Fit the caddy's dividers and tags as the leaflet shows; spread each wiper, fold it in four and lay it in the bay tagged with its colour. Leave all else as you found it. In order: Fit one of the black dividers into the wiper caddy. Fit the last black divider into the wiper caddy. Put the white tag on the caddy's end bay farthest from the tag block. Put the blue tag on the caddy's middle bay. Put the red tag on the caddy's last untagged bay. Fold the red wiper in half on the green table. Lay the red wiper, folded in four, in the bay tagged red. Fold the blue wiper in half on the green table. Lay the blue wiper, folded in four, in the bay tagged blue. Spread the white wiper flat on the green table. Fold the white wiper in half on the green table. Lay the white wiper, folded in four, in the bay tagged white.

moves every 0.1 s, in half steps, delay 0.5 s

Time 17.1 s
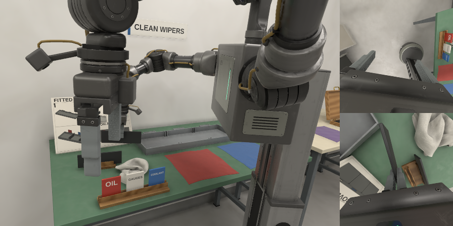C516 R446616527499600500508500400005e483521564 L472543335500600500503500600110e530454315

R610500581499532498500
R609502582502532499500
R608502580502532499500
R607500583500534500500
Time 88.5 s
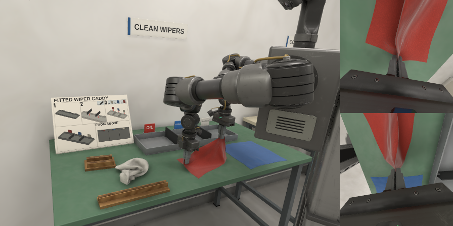C516 R572613534500600500442500581002e589521586 L526635506499600501556501417003e507540456

R488490511500464500500 L539452442499462498500e489448485
R485490511502460499500 L548470448497458500500e498468497
R484490509502458499500 L554482451497456500500e507474507
R482492506502456499500 L557492456497458500500e513478515
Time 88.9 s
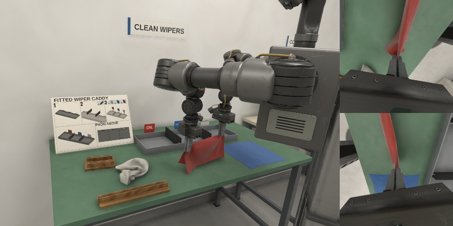C516 R571610535500600500435500576002e590516587 L526616499499600501564501423003e498525451

R478494504500456500500 L557496459499458498500
R477498499502458499500 L558498461499456498500
R473500497502458499500 L557500463499456498500
R466510495502460499500 L548510470499460498500
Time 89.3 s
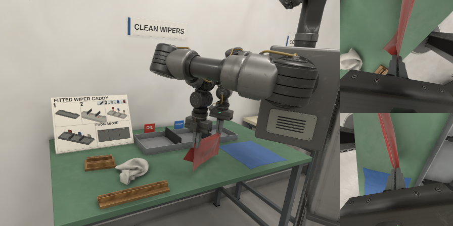C516 R569607537499600500418500557002e591512587 L535607488500600501582501443003e495513448

R456520495502464499500 L531522475497464500500
R446534497500476497500 L498534484498476497500
R437542501501488494500 L464542494498486494500
R428544506503496493500 L436544500499494491500
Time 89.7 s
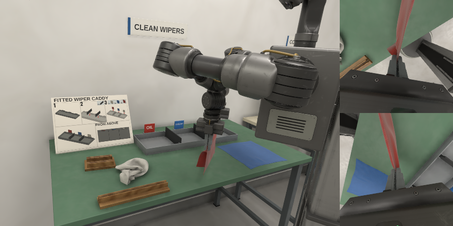C516 R564606537500600499405500530002e590511587 L546606480500600501595500470003e498512451

R420540506501500492500e443520462 L421542500499498491500
R418540505501500492500e440520455 L417542501499500491500
R421544508500500490500e436526450 L420546502500500490500
R424550508501500487500 L422552502499500488500
